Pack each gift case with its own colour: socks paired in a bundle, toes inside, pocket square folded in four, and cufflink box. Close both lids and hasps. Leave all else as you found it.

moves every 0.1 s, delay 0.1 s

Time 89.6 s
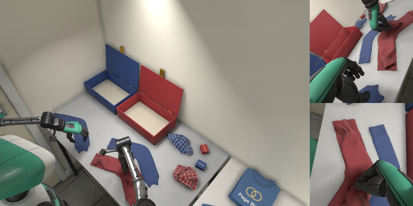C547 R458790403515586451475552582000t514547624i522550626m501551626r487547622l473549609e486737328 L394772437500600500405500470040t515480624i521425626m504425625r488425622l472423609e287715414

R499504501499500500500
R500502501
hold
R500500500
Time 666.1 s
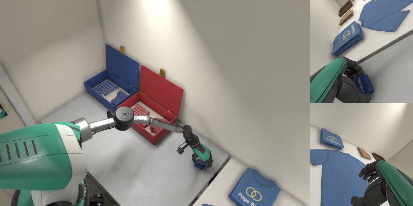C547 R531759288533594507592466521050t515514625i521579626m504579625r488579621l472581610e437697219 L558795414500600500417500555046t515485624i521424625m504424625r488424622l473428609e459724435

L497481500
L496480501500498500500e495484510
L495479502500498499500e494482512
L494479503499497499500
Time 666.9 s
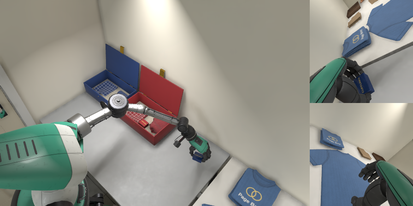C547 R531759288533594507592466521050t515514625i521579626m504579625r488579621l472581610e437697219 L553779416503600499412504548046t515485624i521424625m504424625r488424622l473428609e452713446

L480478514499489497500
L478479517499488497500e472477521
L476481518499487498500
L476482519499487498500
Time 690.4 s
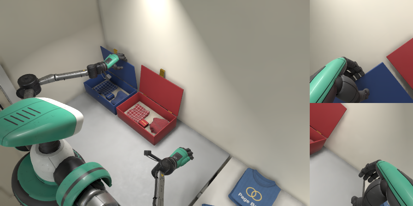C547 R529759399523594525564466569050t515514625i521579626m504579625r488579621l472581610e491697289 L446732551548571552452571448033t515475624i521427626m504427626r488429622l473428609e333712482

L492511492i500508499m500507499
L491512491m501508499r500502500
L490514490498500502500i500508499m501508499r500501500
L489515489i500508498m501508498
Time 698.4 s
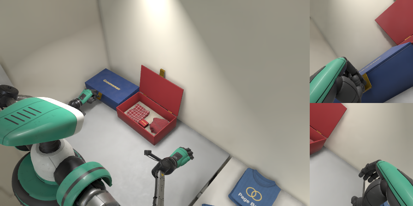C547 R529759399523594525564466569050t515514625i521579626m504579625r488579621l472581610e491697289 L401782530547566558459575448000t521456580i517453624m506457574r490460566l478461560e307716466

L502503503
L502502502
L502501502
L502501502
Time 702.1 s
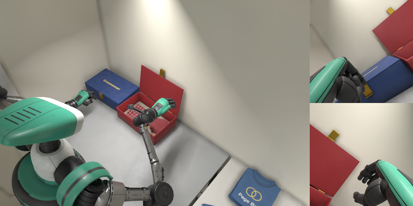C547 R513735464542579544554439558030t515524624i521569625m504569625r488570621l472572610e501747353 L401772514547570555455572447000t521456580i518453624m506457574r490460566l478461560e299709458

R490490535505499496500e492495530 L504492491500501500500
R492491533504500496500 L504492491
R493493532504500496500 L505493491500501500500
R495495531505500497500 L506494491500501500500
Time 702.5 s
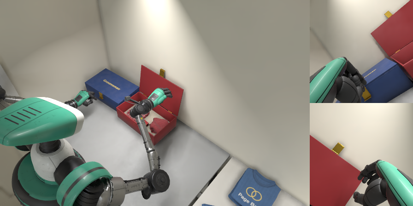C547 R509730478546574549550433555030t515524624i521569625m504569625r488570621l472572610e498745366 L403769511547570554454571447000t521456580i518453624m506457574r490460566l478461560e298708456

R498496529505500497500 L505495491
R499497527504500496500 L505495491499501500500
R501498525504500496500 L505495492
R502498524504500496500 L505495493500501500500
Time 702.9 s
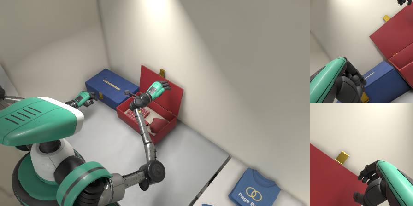C547 R508729491549569553547428551030t515524624i521569625m504569625r488570621l472572610e493744375 L405766507547570553453571448000t521456580i518453624m506457574r490460566l478461560e298708456

R504499522504500497500 L504495494
R504499520504499497500 L503496495
R504499517503499498500e495494510 L503497495
R503499514503500498500e496494508 L503498496
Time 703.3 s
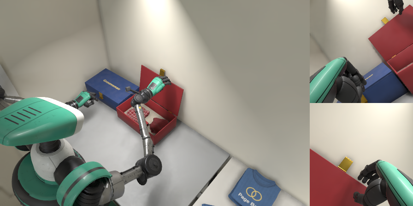C547 R510728500552564556543423547030t515524624i521569625m504569625r488570621l472572610e490743381 L407765505548570552452571448000t521456580i518453624m506457574r490460566l478461560e298707456

R501499508 L502499497500501501500
L501499499
hold
hold
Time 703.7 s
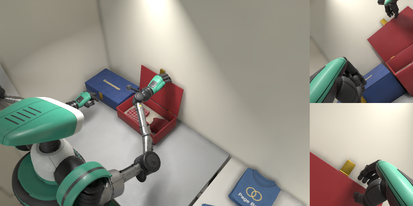C547 R510728504553562558542421545030t515524624i521569625m504569625r488570621l472572610e488741383 L407764503548571552451571448000t521456580i518453624m506457574r490460566l478461560e298707456

hold
R500500500
hold
R501500501
R502500502
R503500502
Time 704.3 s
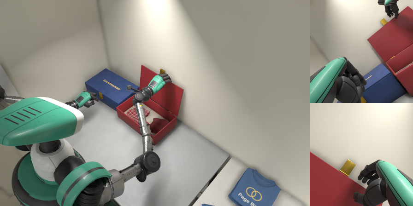C547 R511728504553562558542421545030t515524624i521569625m504569625r488570621l472572610e488741383 L407764504548571552451571448000t521456580i518453624m506457574r490460566l478461560e298707456

R503500503
R503500503
R502501503
R502502503
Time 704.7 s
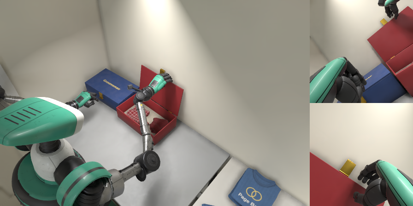C547 R512728505553562558542421545030t515524624i521569625m504569625r488570621l472572610e488741384 L407764504548571552451571448000t521456580i518453624m506457574r490460566l478461560e298707456

R502503502
R503503502
R502504501
R501505501
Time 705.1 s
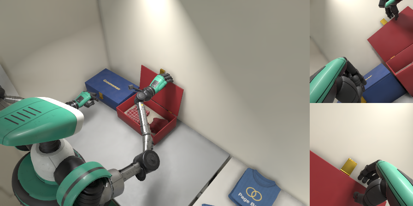C547 R513730506553562558542421545030t515524624i521569625m504569625r488570621l472572610e488741385 L407764504548571552451571448000t521456580i518453624m506457574r490460566l478461560e298707456

R500505500
R500505500
R500505500
R501505500
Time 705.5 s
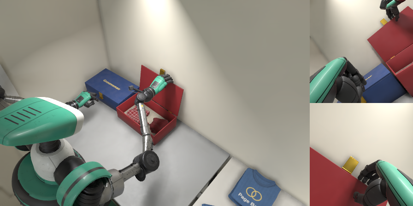C547 R513731506553562558542421545030t515524624i521570625m504570625r488570621l472572610e487741385 L407764504548571552451571448000t521456580i518453624m506457574r490460566l478461560e298707456

R500499500
Ri500498500
Rm500498500
hold
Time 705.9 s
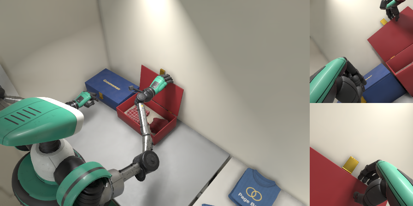C547 R513731507553562558542421545030t515524624i521570626m504570625r488570621l472572610e487741385 L407764504548571552451571448000t521456580i518453624m506457574r490460566l478461560e298707456

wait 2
R501501500
Ri500498499
hold
R500501499
R499501498m500498499
R497501496i499498500
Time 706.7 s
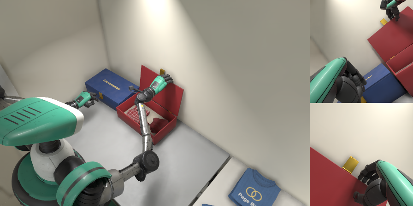C547 R513731506553562558542421545030t515524624i521570625m504570626r488570621l472572610e487741385 L407764504548571552451571448000t521456580i518453624m506457574r490460566l478461560e298707456

R496501495
R496500494
R496501494
R495501493500500500500
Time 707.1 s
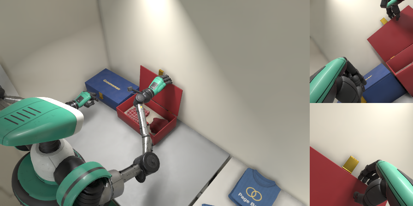C547 R511731504553561558542421545030t515524624i520570625m504570625r488570621l472572610e488742383 L407764504548571552452571448000t521456580i518453624m506457574r490460566l478461560e298707456

R494501493i500497500
R494501492
R494501492m499497499
R493502492
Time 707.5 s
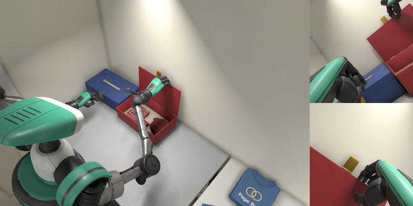C547 R509731502554561558541421545031t515524624i521570626m504570625r488570621l472572610e488744382 L407764503548571552451571448000t521456580i518453624m506457574r490460566l478461560e298707456

R493502492i500497499m500496499
R493502492
R494502492m500496500
R494502492m500496500
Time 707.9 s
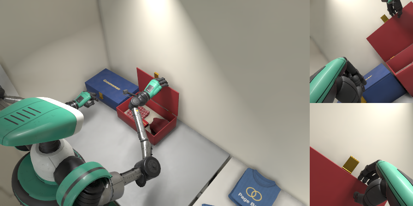C547 R505731498554561558541421545030t515524624i521569625m504569625r488570621l472572610e489746380 L407764503548571552451571448000t521456580i518453624m506457574r490460566l478461560e298707456

R494502492i501498500
R494502492
R494502492
R495502493
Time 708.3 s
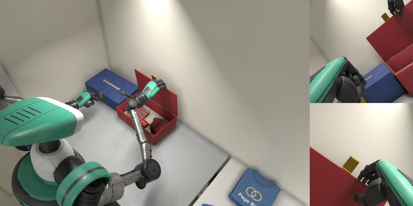C547 R503731495554561558541421545029t515524624i522568625m504568625r488570621l472572610e489748378 L407764503548571552451571448000t521456580i518453624m506457574r490460566l478461560e298707456

R495502494m500499499
R496502495
R496502495i499500500m501499500
R497502496
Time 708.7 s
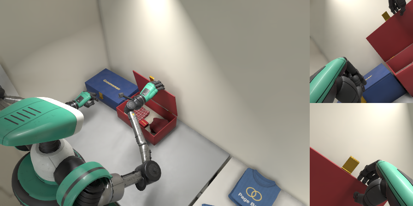C547 R500731493554561558541421545028t515524624i522568625m504568625r488570621l472572610e489749376 L407764503548571552451571448000t521456580i518453624m506457574r490460566l478461560e298707456

R497501496m500499500
R498501498m500500499
hold
Rm500501500
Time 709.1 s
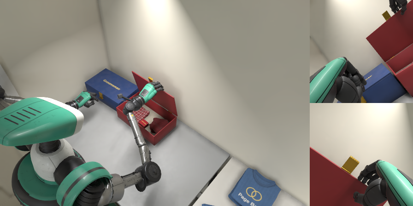C547 R499731491554561558541421545029t515524624i521568625m504569624r488570621l472572610e489750375 L407764503548571552451571448000t521456580i518453624m506457574r490460566l478461560e298707456

Ri500501500
hold
R500500500
R500499500499499500500
R499497499m499500501
R499496499
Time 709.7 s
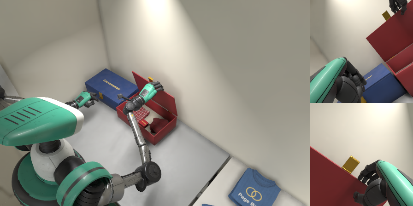C547 R499731491553562558541421546030t515524624i521569625m504569625r488570621l472572610e489750375 L407764504548571552451571448000t521456580i518453624m506457574r490460566l478461560e298707456

R499496500
R499497500
Rm501500499
hold
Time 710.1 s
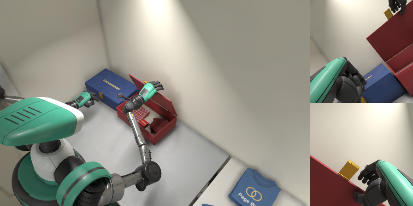C547 R499730491553562558541421546030t515524624i521569625m503569626r488570621l472572610e489749376 L407764504548571552451571448000t521456580i518453624m506457574r490460566l478461560e298707456

hold
R500499500
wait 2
R499501498501501501500
R497502495
R495504493
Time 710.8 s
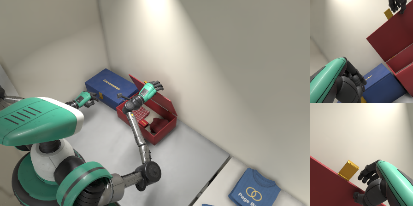C547 R499730491553562558542421545030t515524624i521569625m504569625r488570621l472572610e489750376 L407764504548571552451571448000t521456580i518453624m506457574r490460566l478461560e298707456

R494504492
R492505492499500501500
R492507491
R491509491
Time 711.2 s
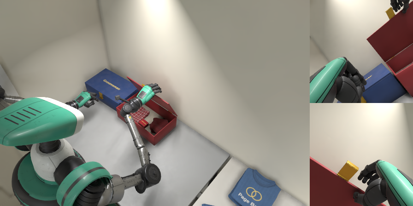C547 R496732488553562558543422546030t515524624i521569625m504569625r488570621l472572610e489752374 L407764504548571552451571448000t521456580i518453624m506457574r490460566l478461560e298707456

R491509490499500500500t501501501
R490510489499500501500
R490511489e501505493
R490513489499500501500
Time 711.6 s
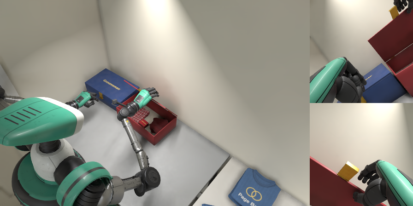C547 R492736484552563557543423546030t515524625i521569625m504569625r488570621l472572610e488755371 L407764504548571552451571448000t521456580i518453624m506457574r490460566l478461560e298707456

R491514490
R491515490498500501500t500501499
R490515490
R491516490499500501500t500502499
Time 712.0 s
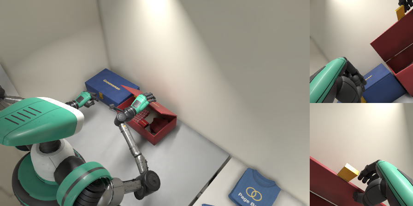C547 R488742479551565556544424548030t515524625i521569625m504569625r488570621l472572610e488757368 L407764504548571552451571448000t521456580i518453624m506457574r490460566l478461560e298707456

R491516490499500501500
R492517490
R492518491499500501500
R493519492e498505492
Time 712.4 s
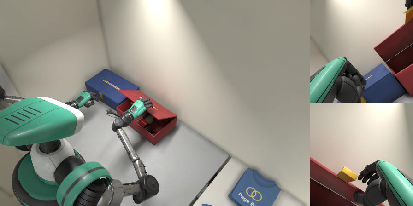C547 R484749475551566555545425548030t515524624i521569625m504569625r488570621l472572610e487761364 L407764504548571552451571448000t521456580i518453624m506457574r490460566l478461560e298707456

R494518493499500501500
R494518494499500501500
R495517495499500501500t499501500
R496517496499500501500
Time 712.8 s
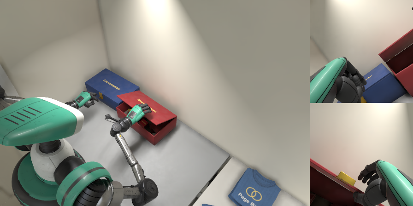C547 R482756473550567555546426549030t515524624i521569625m504569625r488570621l472572610e486763361 L407764504548571552451571448000t521456580i518453624m506457574r490460566l478461560e298707456

R497517496
R497516496499501501500
R498515497
R498512498e500501497
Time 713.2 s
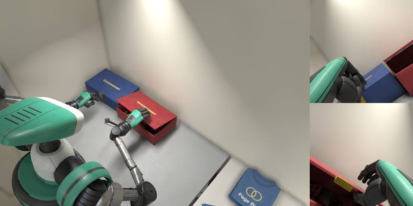C547 R480763471549569554547427550030t515524624i521569625m504569625r488570621l472572610e484766358 L407764504548571552451571448000t521456580i518453624m506457574r490460566l478461560e298707456

R499512499499500500500
R499510499t500502500
R499508499
R499504499
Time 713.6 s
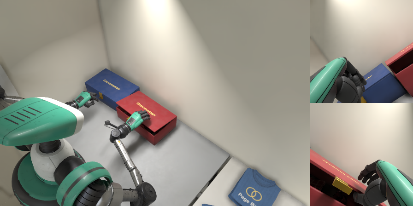C547 R480768471549569553547428550030t515524624i521569625m504569625r488570621l472572610e484766357 L407764504548571552451571448000t521456580i518453624m506457574r490460566l478461560e298707456

R500501500
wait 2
Rt501501499
R500501499500499501500
R499502499
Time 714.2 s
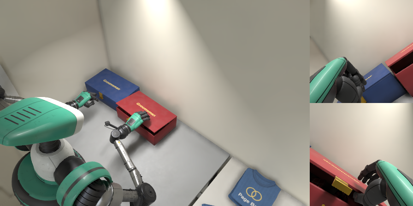C547 R480769470549569553547428550030t515524624i521569625m504569625r488570621l472572610e483766357 L407764504548571552451571448000t521456580i518453624m506457574r490460566l478461560e298707456

R499503498
R498503498499500500500t500501500
R497504497
R497503496
